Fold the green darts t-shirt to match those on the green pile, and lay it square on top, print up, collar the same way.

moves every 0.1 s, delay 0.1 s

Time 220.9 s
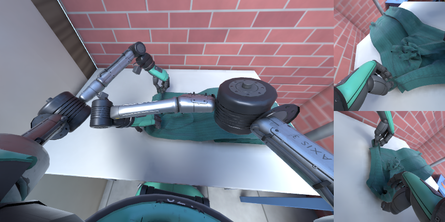C552 R475606310501600502582498557050t515515625i521579626m504580625r487580622l472582609e537545287 L490601364491600500401491506000t515458623i521443626m504445624r487450622l473448609e425562300 E510545

R500510498500501499500e497512496
R500509498500501499500e497510497
R500505499e499506498
hold
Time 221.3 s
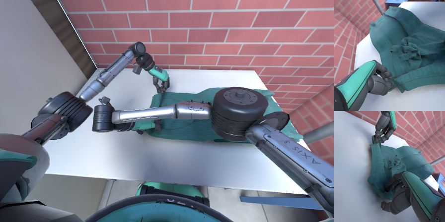C552 R475609310503600502582497557050t515515625i521579626m504580625r487580622l472582609e536549286 L490601364491600500401491506000t515458623i521443626m504445624r487450622l473448609e426562300 E510545

R500500500
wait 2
R500500500
R500502500
R500503500
R500503500
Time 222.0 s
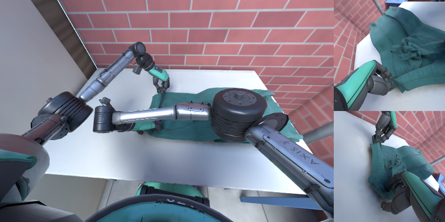C552 R475610310503600502582497557050t515515625i521579626m504580625r487580622l472582609e536550286 L490601364491600500401491506000t515458623i521443626m504445624r487450622l473448609e426562300 E510545

R500503500
R501504500e500505499
R501504500e500508498
R501504500e500508498
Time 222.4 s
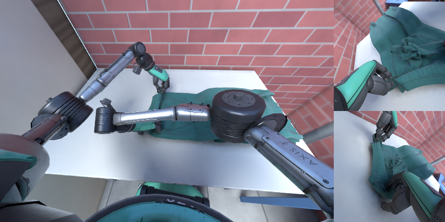C552 R475611310503600502582497557050t515515625i521579626m504579625r487580622l472582609e537551286 L490601364491600500401491506000t515458623i521443626m504445624r487450622l473448609e426562300 E510545

R500504500
R500500500
R500499500500500500500
hold
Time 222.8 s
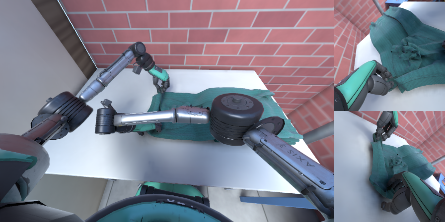C552 R475611310503600502582497557050t515515625i521579626m504579625r487580622l472582609e536552286 L490601364491600500401491506000t515458623i521443626m504445624r487450622l473448609e425562300 E510545

hold
hold
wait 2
R500501500500501500500
Rt500502500i500499500r500499500
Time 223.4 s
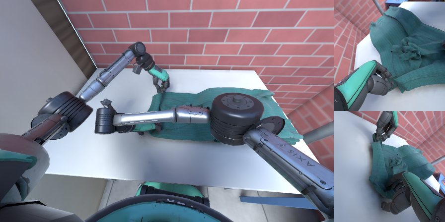C552 R475611310503600502583496556050t515515625i521579626m504579625r487580622l472582609e536552285 L490601364491600500401491506000t515458623i521443626m504445624r487450622l473448609e425562300 E510545

Rt500504500i500498500m500499500r500494500l500494500
Rt501510499i500496500m500498500
R500501500t500501500i500499500m500499500r500497500l500496500
Rt501513498i500492499m500496500r500497500l500497500
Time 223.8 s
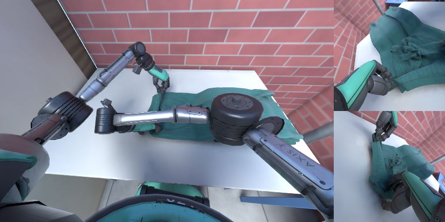C552 R475611310503600502583496556042t515521624i521577626m504578625r487575622l472577609e536552285 L490601364491600500401491506000t515458623i521443626m504445624r487450622l473448609e425562300 E510545

Rt500498500i500498500m500498500r500501500l500501500
R500501499t500506499i500496500m500498500r500497500l500497500
Rt500511498i500493499m500496500r500496500l500496500
Rt501518495i499489498m500494499
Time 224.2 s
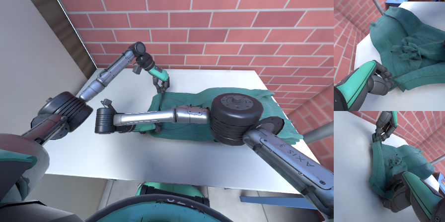C552 R476611310503600502583496556035t516525624i521574625m504576625r487573622l472575609e536552285 L490601364491600500401491506000t515458623i521443626m504445624r487450622l473448609e425562300 E510545

R500502500t503527490i499483496m500491498r500497500l500497500
Rt502521491i499485496m500491498r500496500l500496500
Rt500506499i500494499m500495500r500496500l500496500
Rt499496503i500497500r500496500l500496500
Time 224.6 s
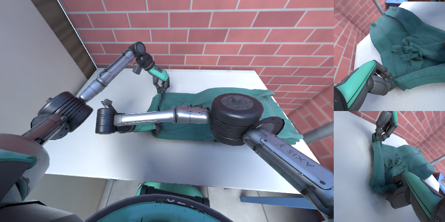C552 R476612310503600502583496556003t517547618i520562623m504566623r487567622l472569609e536552285 L490601364491600500401491506000t515458623i521443626m504445624r487450622l473448609e425562300 E510545

Rt499494504i500498501r500496500l500496500
Rt499493504i500500501m500500501r500496500l500496500
Rt499494503r500498500l500498500
Rt499491502i501503501m500501501r500502500l500502500
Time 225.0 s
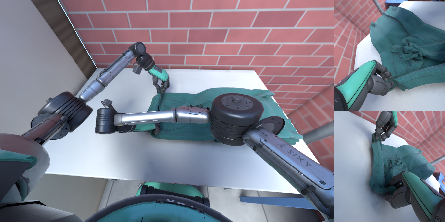C552 R476612311503600502583496556009t516540622i520561624m504566624r487563622l472565609e536552285 L490601364491600500401491506000t515458623i521443626m504445624r487450622l473448609e425562300 E510545

Rt500488502i501506501m500502501r500505500l500505500
Rt500489502r500505500l500506500
Rt500493501i500506501m500502501
Ri500506501
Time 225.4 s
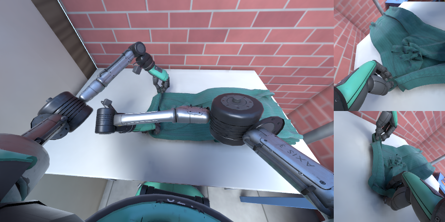C552 R476612310503600502583496556023t515528624i521565625m504567625r487568622l472570609e536552285 L490601364491600500401491506000t515458623i521443626m504445624r487450622l473448609e425562300 E510545

hold
R501501500t500501500i500504501r500498500l501499500
Rt500503499i500501500r500495500l501495500
Rt501510498i500496499m500498500l500494500
Rt500503500i500496500m500496500r500498500l500497500
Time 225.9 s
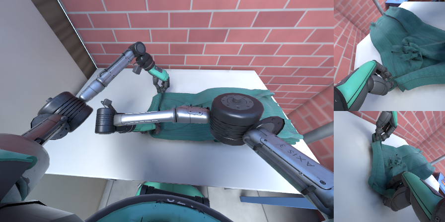C552 R476611310503600502583496556024t515528624i521567625m504568625r487565622l473568609e536552285 L490601364491600500401491506000t515458623i521443626m504445624r487450622l473448609e425562300 E510545

R501502500t501512497i500494499m500497499r500499500l500498500
Rt503526490i500486496m500493498r500498500l500498500
R500501500t504535482i499481493m500490496r500497500l500497500
Rt504529484i499482493m500490497r500497500l500497500
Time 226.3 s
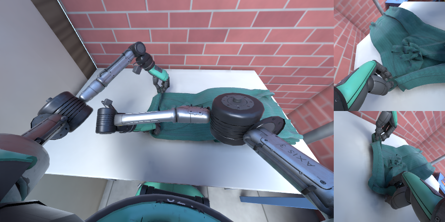C552 R476612311503600502583496556002t516545620i521560624m504563623r487562622l472564609e536552285 L490601364491600500401491506000t515458623i521443626m504445624r487450622l473448609e425562300 E510545

Rt504525486i499482493r500497500l500497500
R500501500t504527484i500480492m501492498r500497500l500497500
R500502500i499479492r500496499l500497500
Rt503524486i498480492
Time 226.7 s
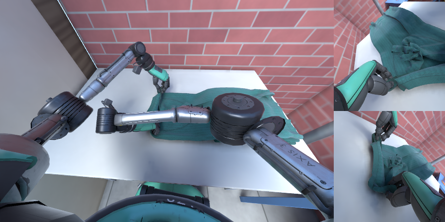C552 R476612311503600502583496556000t517546620i522560624m504559623r487558622l472560609e537552286 L490601364491600500401491506000t515458623i521443626m504445624r487450622l473448609e425562300 E510545

Rt502521489i498482494m500493498r500497500l500498500
R500501499t505526485i501479492m500492497l500498500
R501501499t505527484i501478491m500491497r500498500
Rt505530481i500476490m501490496r500498500l500498500
Rt505531481
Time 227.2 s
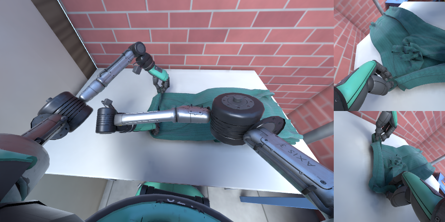C552 R476611311503600502583496556000t517546621i521560625m504558624r487556622l472557609e537552286 L490601364491600500401491506000t515458623i521443626m504445624r487450622l473448609e425562300 E510545

Rt504532480i498476489m501490496r500498500
Ri497476489
Ri497475489m500489495r500498499l500499500
hold
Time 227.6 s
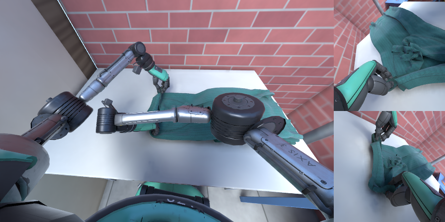C552 R476611311503600502583496556000t516546621i520560625m504557624r487554622l472556609e537552286 L490601364491600500401491506000t515458623i521443626m504445624r487450622l473448609e425562300 E510545

Rt505532479
R500501500t504533479r501499500
Ri497475488l501499500
hold
Ri497474488m501489495r500498500
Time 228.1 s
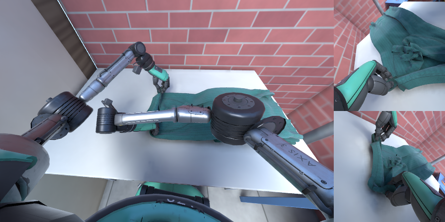C552 R476611311503600502583496556000t516546621i520560626m504556624r488553622l473554609e537552286 L490601364491600500401491506000t515458623i521443626m504445624r487450622l473448609e426562300 E510545

hold
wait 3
R500499500
R501498500499501501500
R501496500
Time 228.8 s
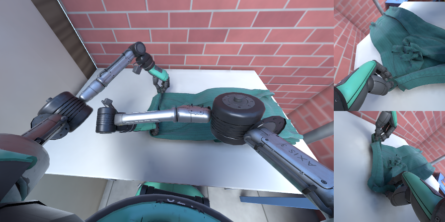C552 R476611311503600502583497555000t518546621i523559626m505556624r488552622l473554609e537552286 L490601364491600500401491506000t515458623i521443626m504445624r487450622l473448609e425562300 E510545

R502495499499502501500e503494503
R502492498499502501500e504492503
R504491498499502502500e506491504
R505490498498502502500e508491504
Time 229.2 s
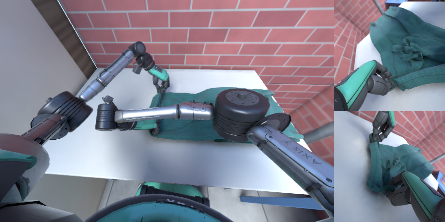C552 R477608310501600501585499553000t518546621i523559626m505556624r488552622l473554609e539549287 L490601364491600500401491506000t515458623i521443626m504445624r487450622l473448609e425562300 E510545

R507490498498503503500e510491505
R509489497498504503500t504533479e512492504
R510489497498505503500e514492504
R511490497498505503500e514493504
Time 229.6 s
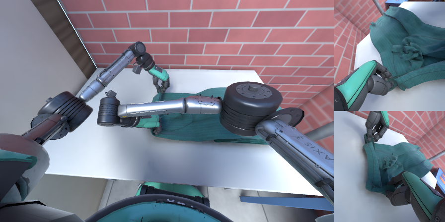C552 R480604309497600498587504549000t518547621i523560626m505556625r488552622l473554609e543546288 L490601364491600500401491506000t515458623i521443626m504445624r487450622l473448609e425562300 E510545

R510492496498504503500l500499500e514495503
R510492497498504503500e513495502
R508493498498503502500
R505496498499502501500
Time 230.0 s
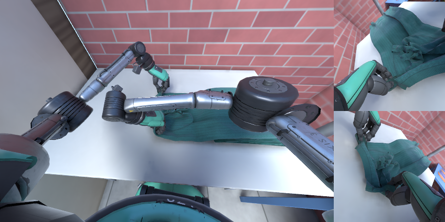C552 R484601308492600496589509544000t518547621i523560626m505556625r488552622l473553609e548544290 L490601364491600500401491506000t515458623i521443626m504445624r487450622l473448609e425562300 E510545

hold
R500500500
hold
hold
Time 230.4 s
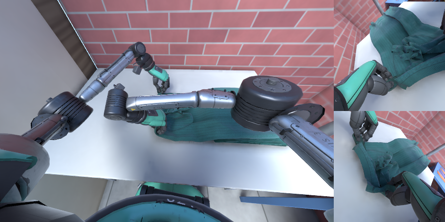C552 R484601308492600496590509544000t518547621i523560626m505556625r488552622l473553609e549544290 L490601364491600500401491506000t515458623i521443626m504445624r487450622l473448609e426562300 E510545

hold
R503497499499501501500 L502497500
R506494499499501502500 L505494499
R508491499499502503500 L507491499
R509490499499502503500 L508490499
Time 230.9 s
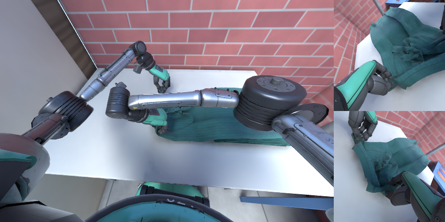C552 R486599308490599495590511542000t518547621i523560626m505556625r488552622l473553609e552543290 L492599364491600500401491506000t515458623i521443626m504445624r487450622l473448609e426562301 E510545

R510490499499502503500e514491502 L509489499
R510489499499502503500e515487502 L509489499
R511488499498502503500e516483502 L510488499501500501500
R512487499498502504500e517481502 L511487499
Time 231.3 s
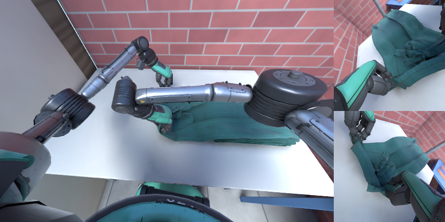C552 R490595307485599494591516539000t518547621i523560626m505556625r488552622l473553609e558539290 L495595363491600500401491506000t515458623i521443626m504445624r487450622l473448609e428560302 E510545

R513486499498503504500e519478501 L512486498
R515485498498503504500e519478500 L512485498
R516484498498503505500e524477497 L514483499500500501500
R517484498497504506500e525478496 L515484499
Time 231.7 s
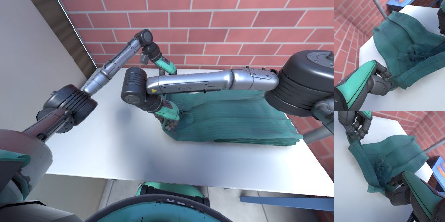C552 R496589306479597492591522535000t518547621i523560626m505556625r488552622l473553609e566530290 L500589363490599501401490506000t515458623i521443626m504445624r487450622l473448609e431558304 E510545

R518482499497505507500e527477494 L516482499
R518482498497505508500e529478492 L517482498500499501500
R519480498497505509500e531479489 L517480498
R519480498497506509500e532485487 L518480498500498502500
